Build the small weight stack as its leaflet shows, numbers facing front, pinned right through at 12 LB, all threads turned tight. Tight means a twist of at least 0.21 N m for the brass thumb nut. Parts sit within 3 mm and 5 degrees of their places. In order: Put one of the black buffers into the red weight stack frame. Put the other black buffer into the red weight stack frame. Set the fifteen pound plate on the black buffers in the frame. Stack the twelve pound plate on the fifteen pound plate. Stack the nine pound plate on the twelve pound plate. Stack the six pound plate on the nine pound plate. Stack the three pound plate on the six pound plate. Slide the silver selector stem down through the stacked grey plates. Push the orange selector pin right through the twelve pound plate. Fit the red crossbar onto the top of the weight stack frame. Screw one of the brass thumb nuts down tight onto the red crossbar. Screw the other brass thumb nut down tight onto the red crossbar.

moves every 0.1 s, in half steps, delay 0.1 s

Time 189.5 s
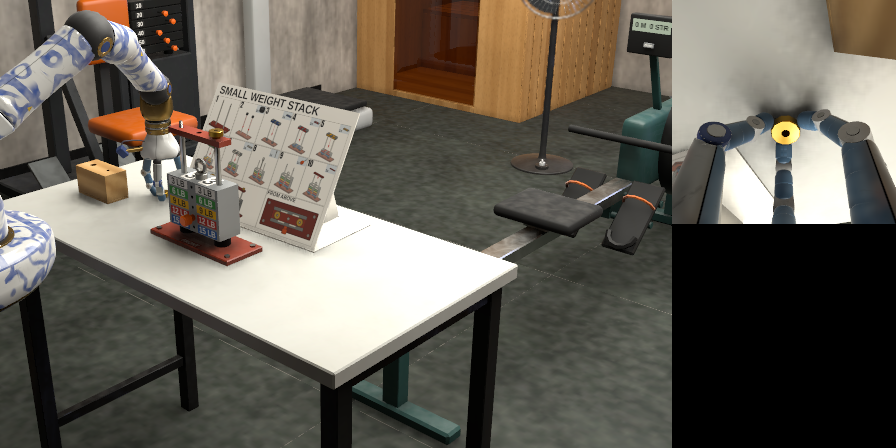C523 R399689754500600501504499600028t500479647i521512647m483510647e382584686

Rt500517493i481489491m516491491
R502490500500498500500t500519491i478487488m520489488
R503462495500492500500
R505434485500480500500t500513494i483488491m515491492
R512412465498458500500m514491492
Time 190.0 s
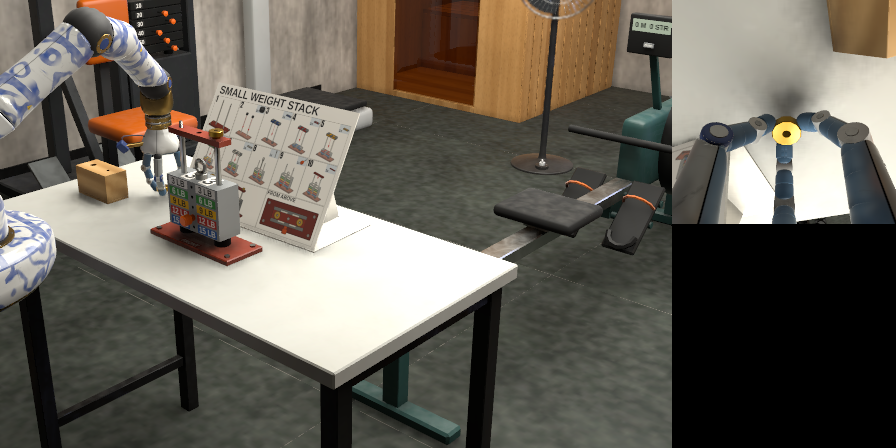C523 R399682752500600501496499600024t500482647i519512647m484510646e381579683

R521400449498438500500t500514493i482487490m516490491
R524396436498422500500t500516493i480486489m518489490
R527398430498414500500t500517492i479486488m519489489
R527398430498412502500
R527398430498410502500e503460418
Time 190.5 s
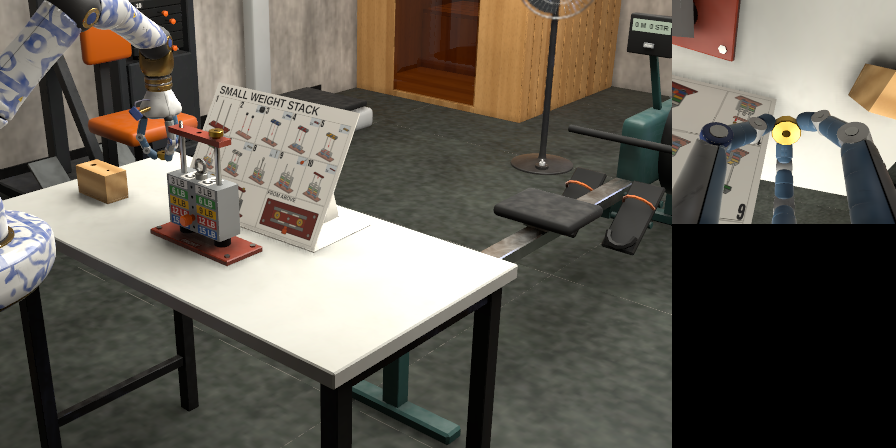C523 R405654736501600501432500573024t500482647i519512647m484509646e381564663

R527396428498410502500e497466421
R529400427498412500500e492470426
R529408429498410500500
R527418430496410503500
R527432428496410503500
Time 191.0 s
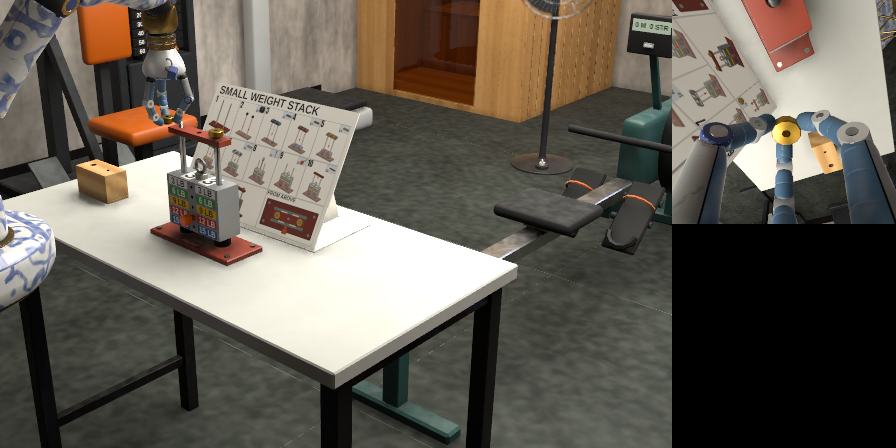C523 R412629717500600500400500499024t500482647i519512647m484510646e379555643

R527446430498412502500
R527462430498414502500
R524476436498422500500
R519488452498440500500
R512494469498460502500
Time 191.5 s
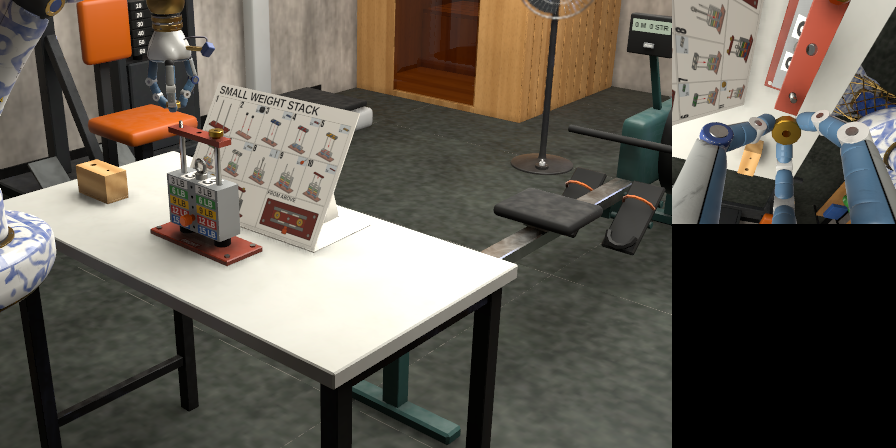C523 R418620700501600500424500435024t500482647i519512647m484510646e378554631

R505498485498480502500
R501500496
hold
hold
hold
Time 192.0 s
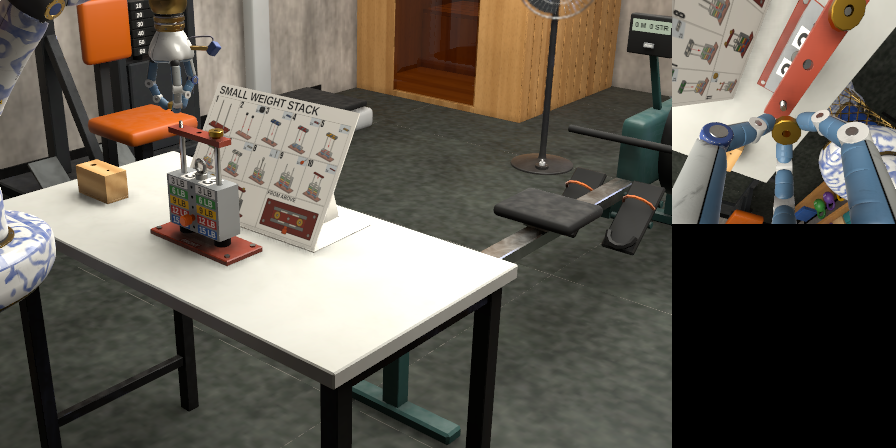C523 R419620697499600499433499426024t500482647i519512647m484510646e379555628

R508512500500500498500e509506496
R515524501499500496500e514508497
R513526502i479485488e510508498
R504522501500502498500
R500520500
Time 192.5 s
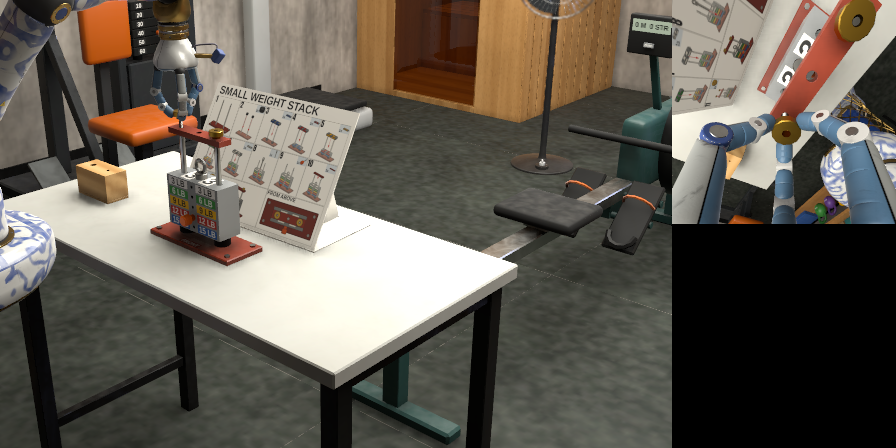C523 R422625698501600499432500426024t500482647i520511647m485510646e381556627

R500516500t501515493i482487490m515490492
R502510500t501512494i485489492m512492493
hold
Rt501513494i484488491m513491493
Rt501515493i482487490m515490491
R502500500500508498500t501517492i479485488m518488489
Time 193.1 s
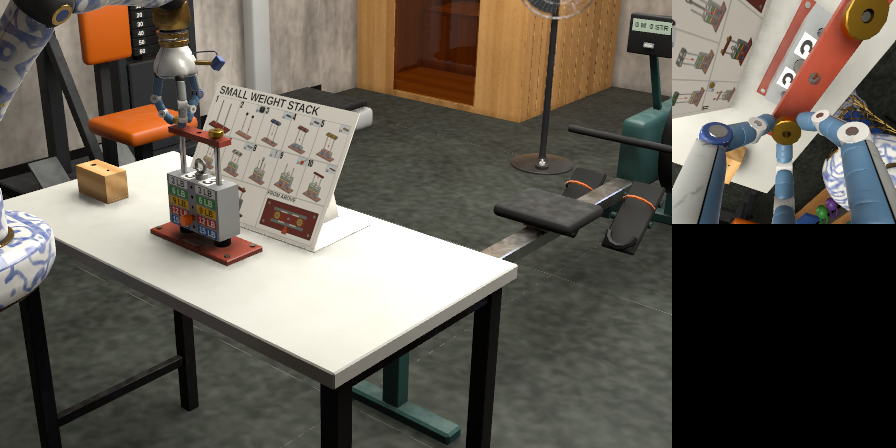C523 R422627698502600499432500426024t500482646i520512647m484510646e381557627

R502500500500548498500t501517492
R504500501500590500500
R504500501502612500500t501517492
R504500499502616498500
R504498497500616498500
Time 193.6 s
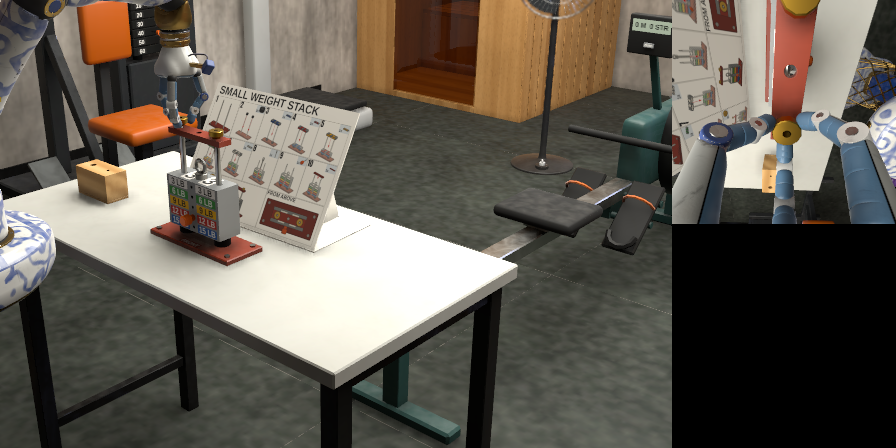C523 R422627698501600499401501484024t500482646i520512647m485510646e376553632

R506498497500616500500
R504498497500616500500e487494517
R504500497500616498500
R503500495500614498500
R501498496500614500500
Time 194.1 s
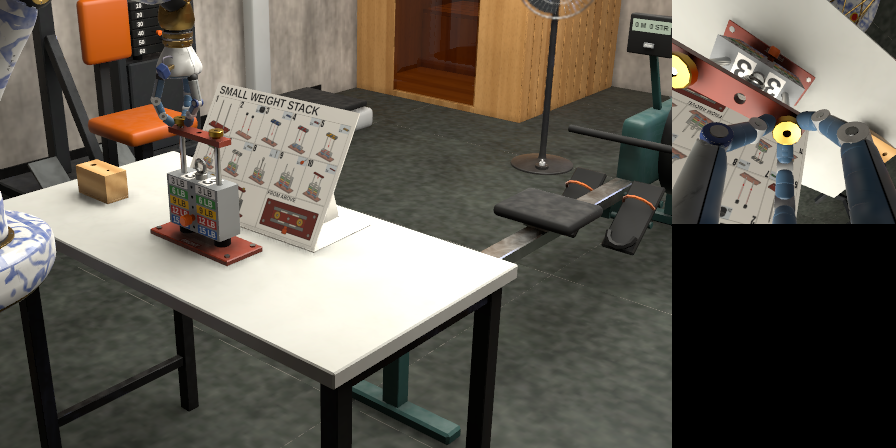C523 R423627697499600498440501580024t500482646i520511647m485510646e371550637

R501498496500616500500
R501498494500616500500
R499498494500616498500
R499500494500616498500t501516492i478486487m516487490
R497498496500614500500e489494504
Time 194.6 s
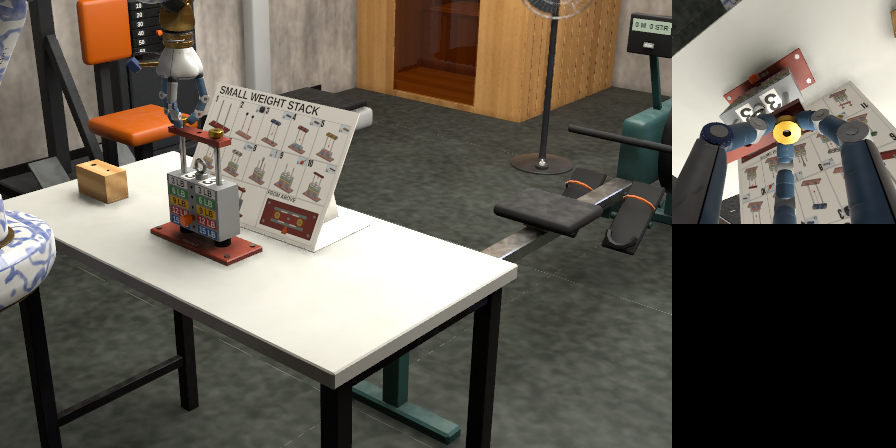C523 R422628696498600500543501590024t500482647i520511647m485510646e366548641

R497498496500614500500
R497500496500616500500
R497498496500616498500t501517491i477487487
R498498498500616498500t501517491i477488487m515487490
R496498499500616500500t501517491
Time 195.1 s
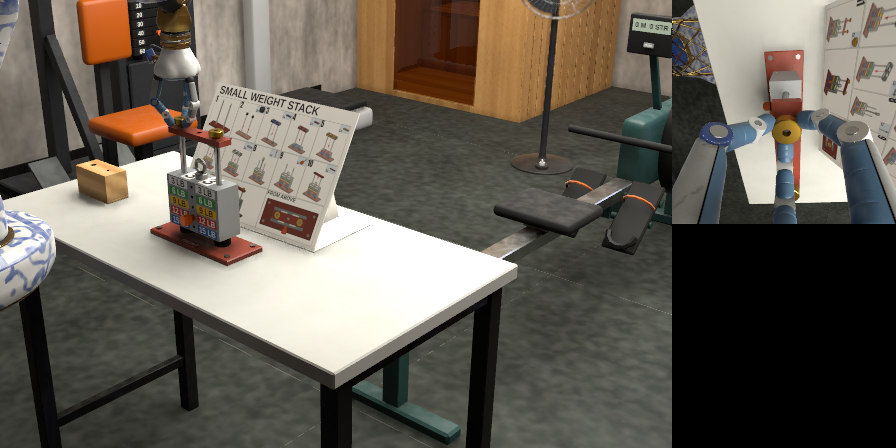C523 R422628696500600502600500504024t500481647i521510647m485509646e362546643

R496498501500616500500t501517492m515488491
R498498500498614500500t501517492
R498498500500614500500t501517491
R498500500500616498500t501517491m516488490
R498498500500616498500t501517492
